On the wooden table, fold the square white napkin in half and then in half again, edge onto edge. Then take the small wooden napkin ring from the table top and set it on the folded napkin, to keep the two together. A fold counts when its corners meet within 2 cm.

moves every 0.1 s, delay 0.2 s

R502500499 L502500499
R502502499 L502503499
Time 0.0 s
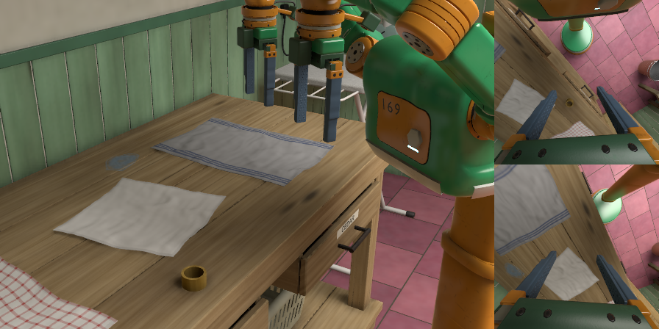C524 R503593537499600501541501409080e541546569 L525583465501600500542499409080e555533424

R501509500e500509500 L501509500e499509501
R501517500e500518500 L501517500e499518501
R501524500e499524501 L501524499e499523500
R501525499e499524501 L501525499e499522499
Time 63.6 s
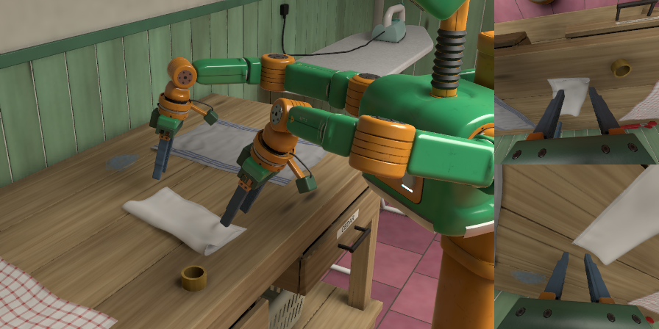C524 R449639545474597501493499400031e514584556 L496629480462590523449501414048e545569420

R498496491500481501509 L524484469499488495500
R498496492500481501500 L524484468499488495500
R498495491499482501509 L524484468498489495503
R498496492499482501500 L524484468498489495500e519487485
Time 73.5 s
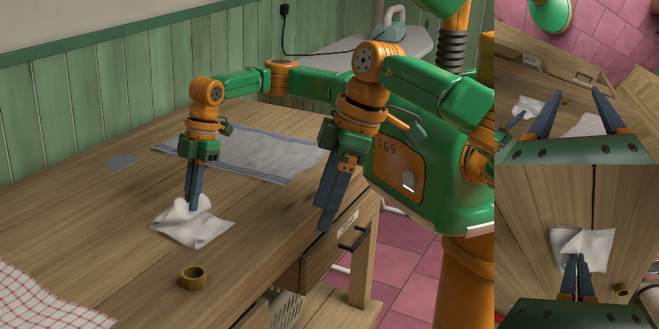C524 R470645511484597479576499436003e517588559 L526606439474597500499500400059e571557397

hold
R501501499
hold
hold
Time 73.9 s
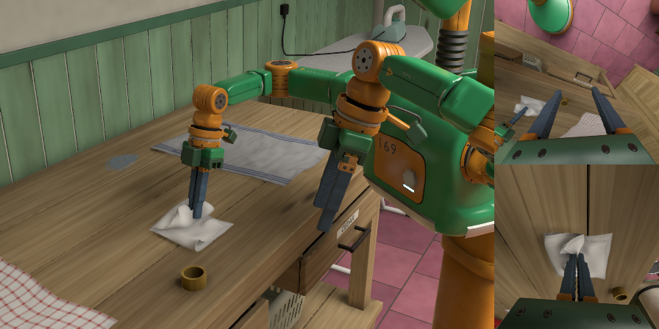C524 R471647510485597479577498436003e517589559 L526606439474597500499500400059e571557397

R501498499
R501496499
R501494498
R501492496
R500493494
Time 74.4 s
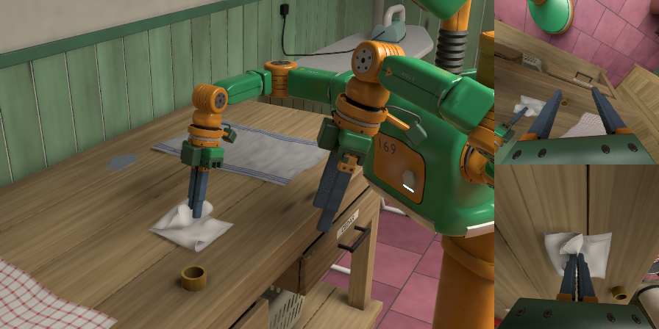C524 R471646510485597479577498436003e516588559 L526606439474597500499500400059e571557397

R499497493
R499502493
R500504495
R501504498
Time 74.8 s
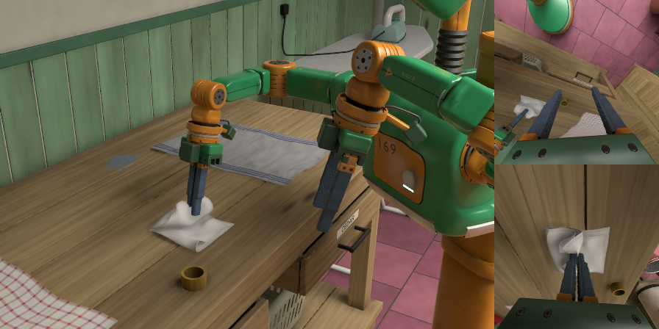C524 R470644508485597479577498436003e515588557 L526606439474597500499500400059e571557397

R501503499
hold
hold
hold
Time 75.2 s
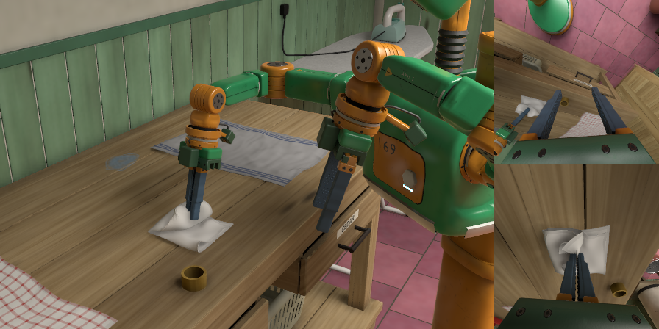C524 R470645507485597479577498436003e515589557 L526606439474597500499500400059e571557397

R501500499500500500512
R502500499500500500527
hold
R501500500500500500514
hold
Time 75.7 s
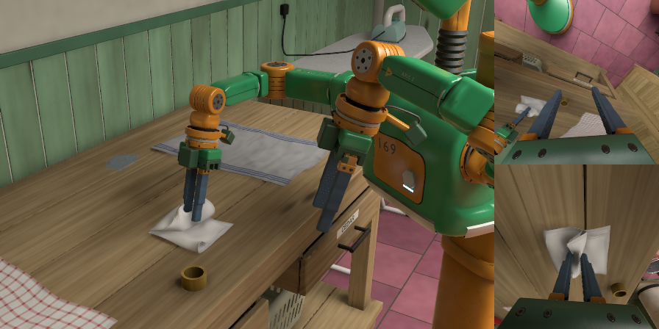C524 R470646507485597479577498436030e515589556 L526606439474597500499500400059e571557397

hold
hold
R502499499
R502496499
R501491500
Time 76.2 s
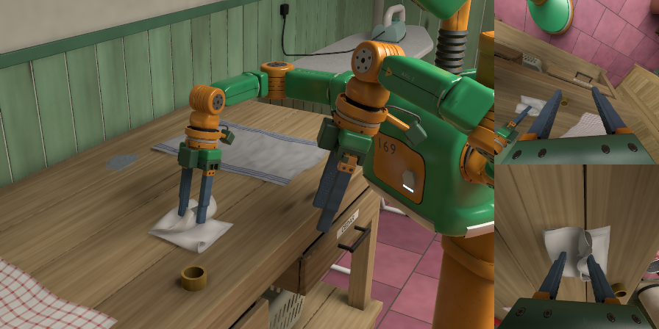C524 R470646507485597479577498436040e515589556 L526606439474597500499500400059e571557397

R501485500
R499479501500499500512
R494477505e497490496 Le500500500
R488477509500500500518
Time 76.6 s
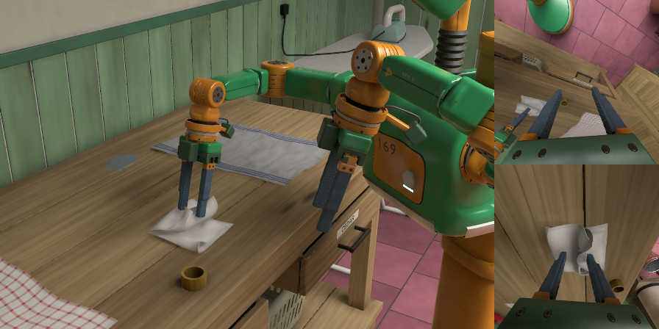C524 R470640507485597479577498436042e514587556 L526606439474597500499500400059e571557397

R487482510
R490488508
R495495504
R499498501501500501500
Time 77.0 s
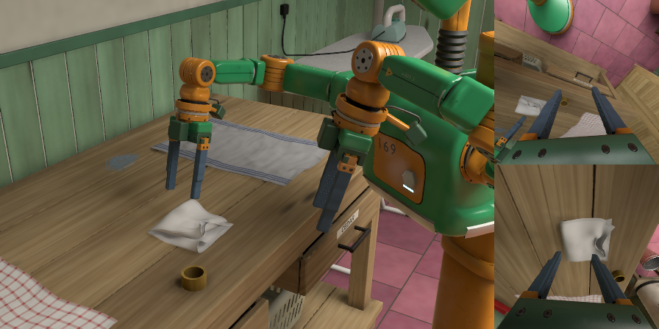C524 R465632511486597479577498436060e513584555 L526606439474597500499500400059e571557397

hold
hold
R505505499501498499481
R508511498501495497460
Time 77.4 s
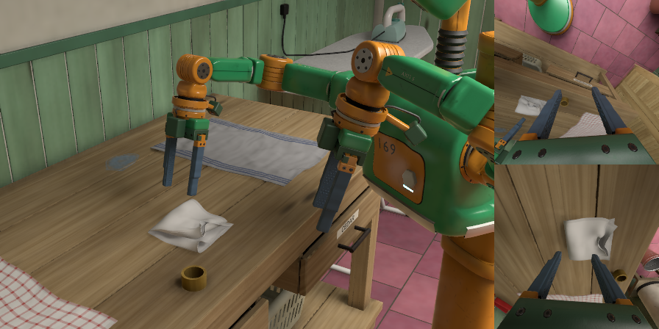C524 R464632511485597480577499436060e513584554 L526606439474597500499500400059e571557397

R511519496502493495463
R511524496502493494484
R508524497502495496500
R505521499
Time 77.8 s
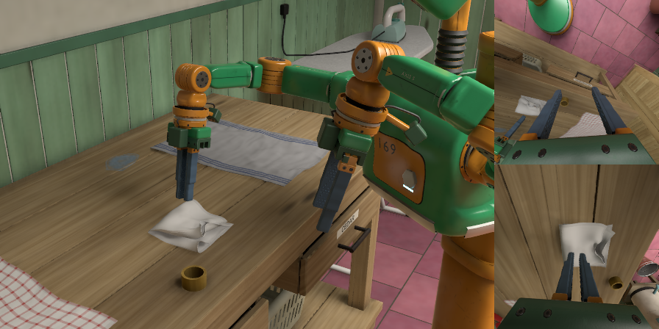C524 R468639510493598481582495443009e512586553 L526606439474597500499500400059e571557397

R503515500500499500500
R502510500
R501505500
hold
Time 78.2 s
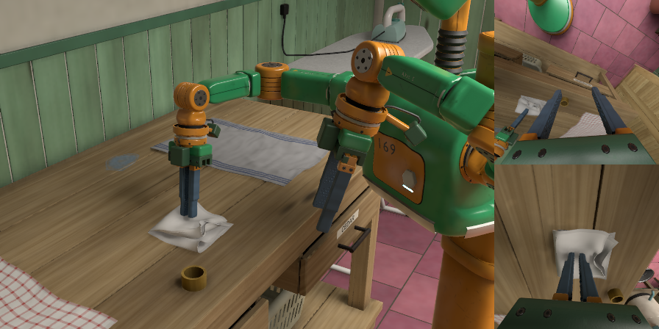C524 R469647510495598482583494445009e512588553 L526606439474597500499500400059e571557397

hold
hold
R501500499
R501502499
R502504499
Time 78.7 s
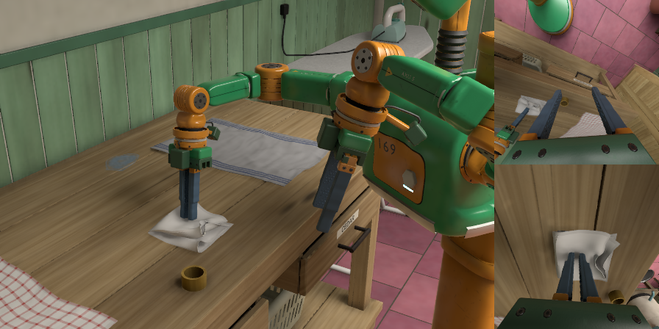C524 R468647510495598482583494445009e512588553 L526606439474597500499500400059e571557397

R502504500
R501504500500500500497
R501504500
R502505499500500500507
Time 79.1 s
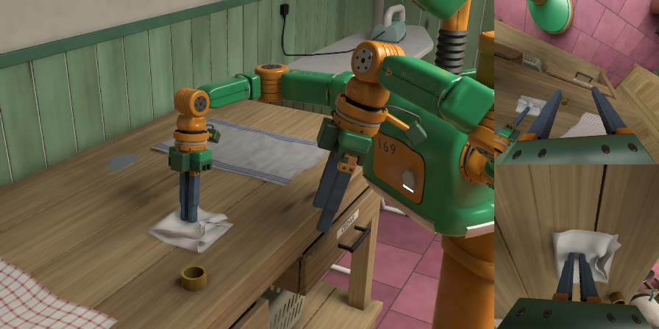C524 R468649510495598482583494445002e512589553 L526606439474597500499500400059e571557397

R501499499
R501499500
hold
hold
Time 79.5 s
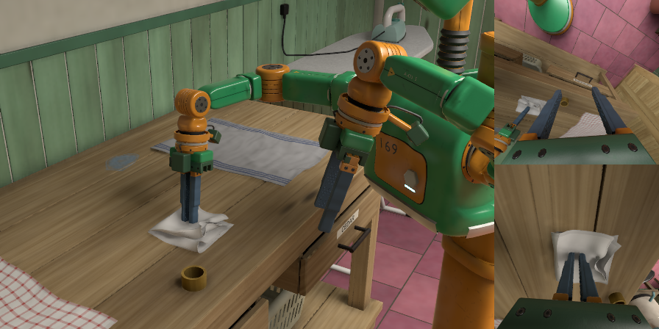C524 R469649510495598482583494445009e512589552 L526606439474597500499500400059e571557397

hold
hold
R501500500500500500497
R502500499500500500509
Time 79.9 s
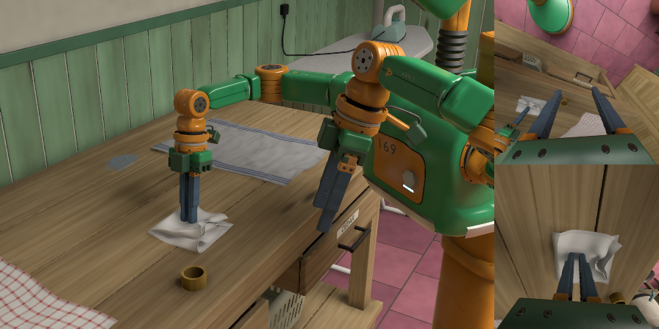C524 R469649510495598482583494445009e512589553 L526606439474597500499500400059e571557397

R504500498
R506500497501500500516
R506500496
R506500496500500500512
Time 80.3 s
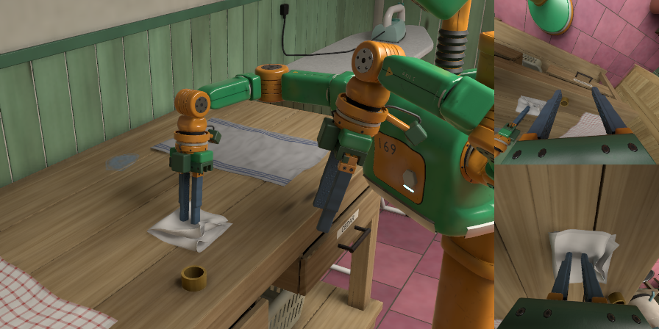C524 R470649509495598482583494445030e512589553 L526606439474597500499500400059e571557397

R507500496
R507500496500500500512
R508500496
R508500496500500499514
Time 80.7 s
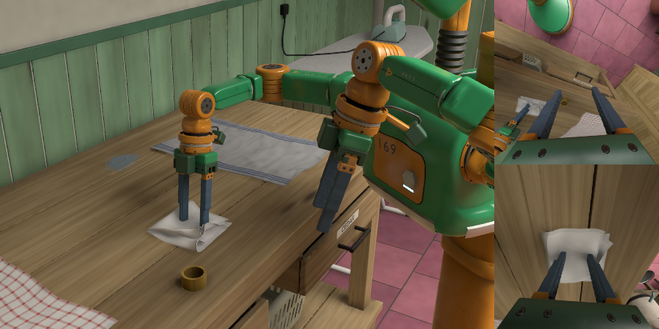C524 R471649508495598482583495445051e512589553 L526606439474597500499500400059e571557397

R508500495
R507500495499500500513
R507500495499500500500
R506500496
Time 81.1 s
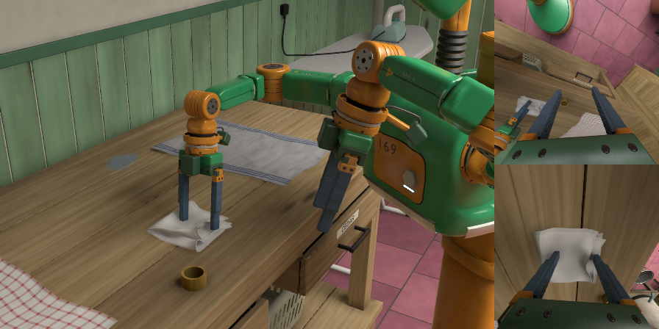C524 R474649506495598483583495445077e512589554 L526606439474597500499500400059e571557397

R505500498
hold
hold
R501496500
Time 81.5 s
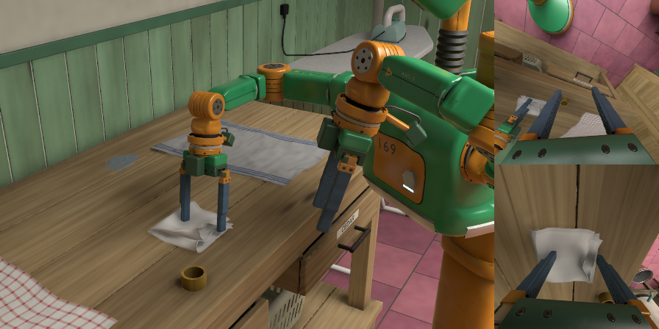C524 R476648505494598482583495445080e513589554 L526606439474597500499500400059e571557397

R501491499500500500497
R502485499500501500500
R504482500501503500484
R507486501502507501500
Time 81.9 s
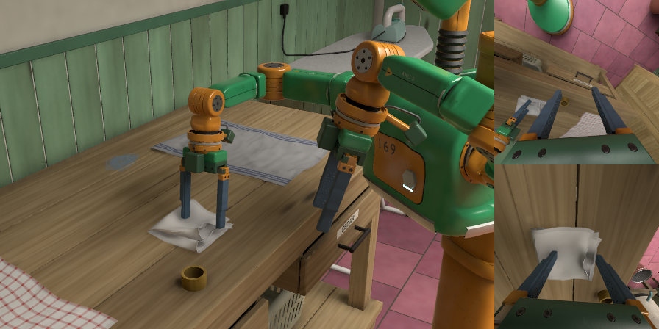C524 R476645505495598482583494444077e513588554 L526606439474597500499500400059e571557397

R510494501502512501480
R512499502502515502500
R512501502503515502492
R510502502502512501500
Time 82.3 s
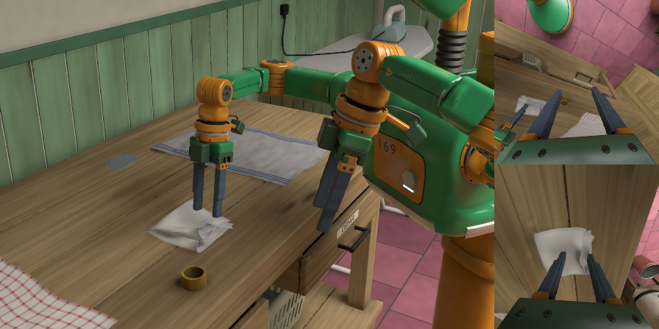C524 R479641505490598486573498432041e514587556 L526606439474597500499500400059e571557397

R507501501501509500500
R504500501501504500500
R502500500501501500500
hold
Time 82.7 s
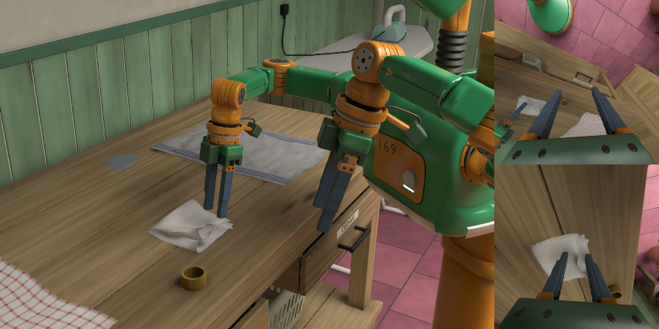C524 R482642506486598489563501423034e515587557 L526606439474597500499500400059e571557397

hold
R501502499
R501504500
R502508500
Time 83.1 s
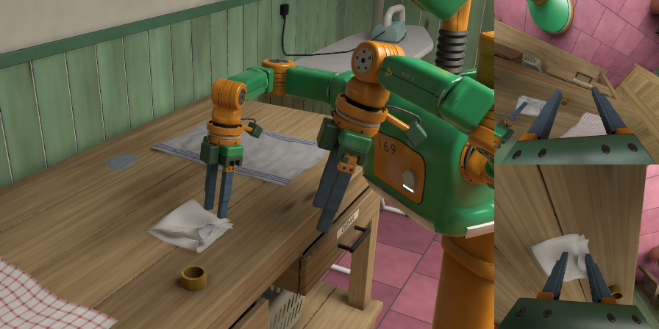C524 R482642506487599490563501423034e515587557 L526606439474597500499500400059e571557397

R502510500
R501509500
R501506500
hold
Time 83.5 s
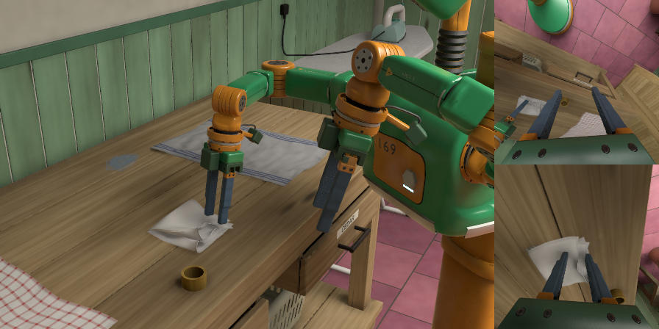C524 R482646506487599490564501423034e515588557 L526606439474597500499500400059e571557397

hold
hold
R501501500
R501502500
R501504500
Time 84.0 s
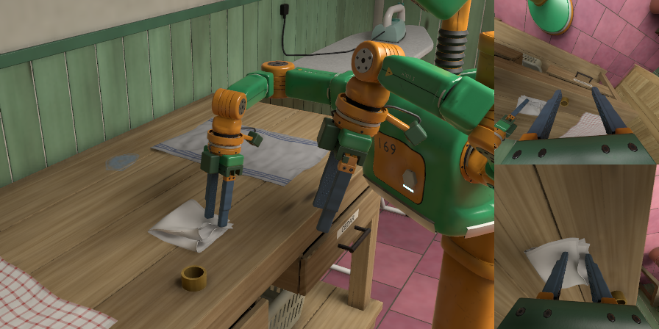C524 R482647506487599490564501423034e515588557 L526606439474597500499500400059e571557397

R501504499
R501504499
R501504500
R501505500
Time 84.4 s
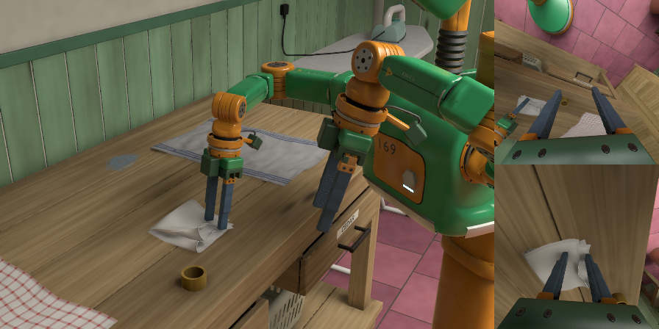C524 R482649506487599490564501423034e515589557 L526606439474597500499500400059e571557397

R501500500
R501499500
hold
hold
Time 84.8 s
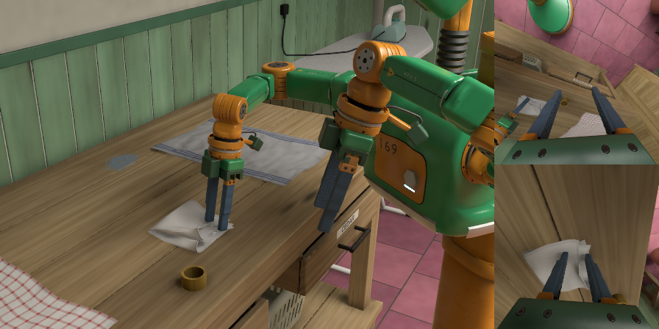C524 R482649506486599490564501423034e515589557 L526606439474597500499500400059e571557397

hold
hold
hold
R501501500
R501501500500500500494
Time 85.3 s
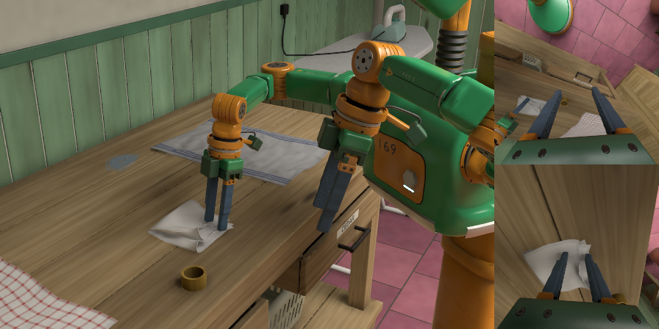C524 R482649506487599490564501423034e515589557 L526606439474597500499500400059e571557397

R502501499
R503501498500500500490
R503501498499500500497
R503501498499500500497
R503501497
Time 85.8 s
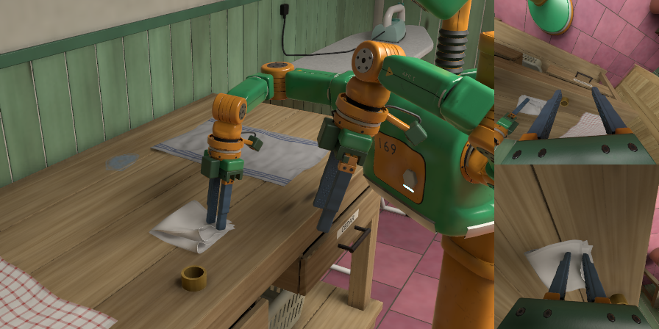C524 R482649506486599490564501423023e515589557 L526606439474597500499500400059e571557397

R502501497500500500497
R502501498
R503501498
hold
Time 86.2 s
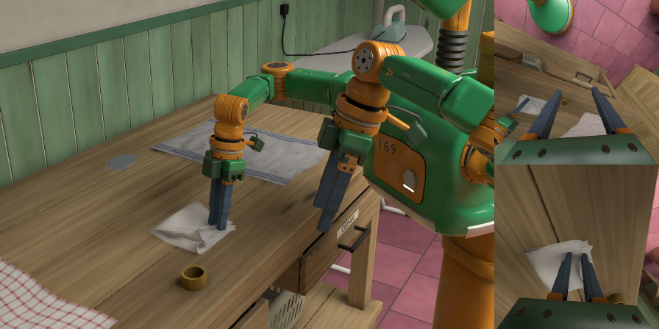C524 R483649505486598489563501423018e515589557 L526606439474597500499500400059e571557397

hold
hold
R501498499
R501496499500500500503
R501492499
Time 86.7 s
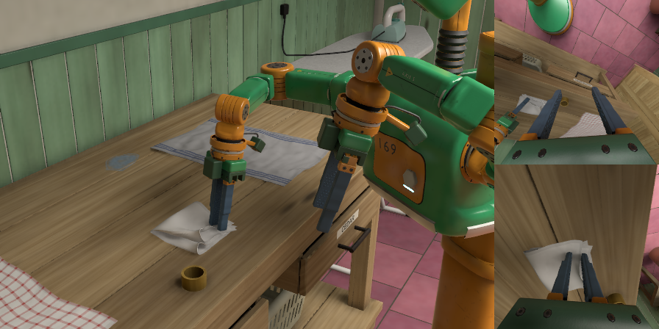C524 R483649505486598489563501423018e515589557 L526606439474597500499500400059e571557397

R502488499501501500509
R502488499502504500500
R502490498504506500507
R501494498504505500500
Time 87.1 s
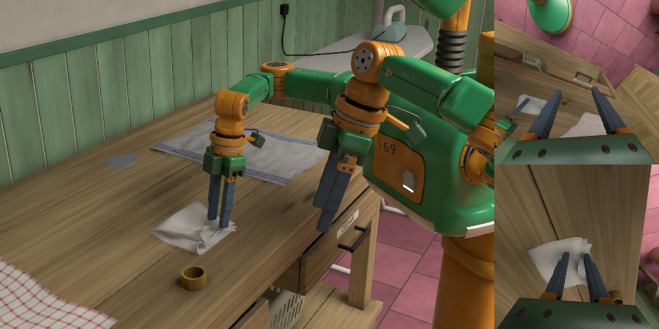C524 R483646505486599490563501422029e514588556 L526606439474597500499500400059e571557397

R501497498503504500500
R501499499502503500500
hold
hold
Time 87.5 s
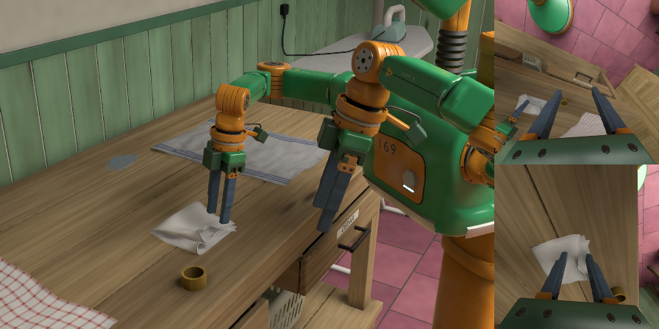C524 R483643504486599496557505418036e512588553 L526606439474597500499500400059e571557397

R502502500
R502504501
R501507501
R501508501
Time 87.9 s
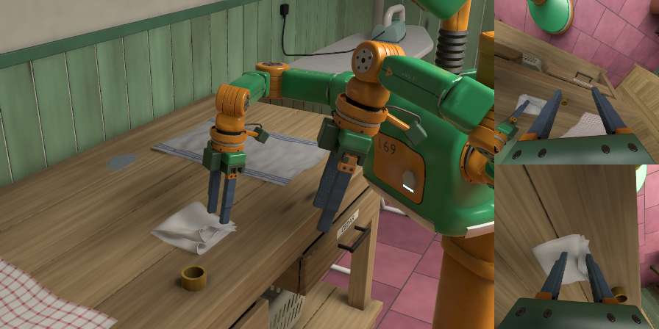C524 R483644504485599497556505417036e512588553 L526606439474597500499500400059e571557397

R501507501
R501505500499500500500
hold
hold
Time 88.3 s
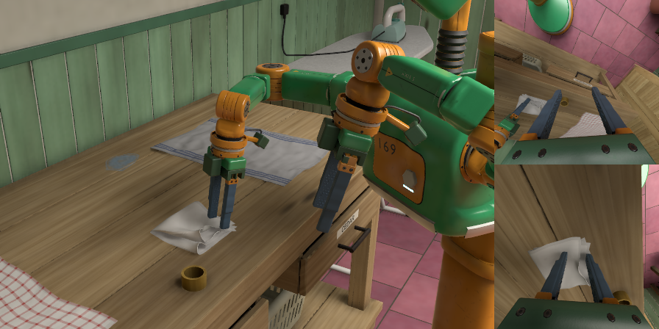C524 R483647504486599497556505417036e512589554 L526606439474597500499500400059e571557397

hold
R501501500
R501503500
R502504500
R502504499
